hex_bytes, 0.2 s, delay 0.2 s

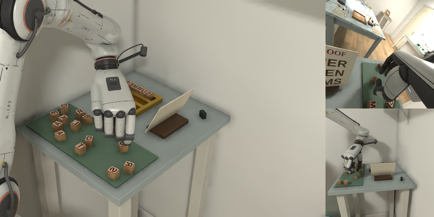R -69 722 921, 2 100 -7, 30 -7 -95, 8, tips 25 45 155, 25 88 157, 9 62 105, -14 57 94, -31 56 85. Camera 769, 3 55 83, 100 -6 0

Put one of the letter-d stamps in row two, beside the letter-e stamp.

7FA7F786080F7E8802F1C800800800800800800800800800800800800800800800
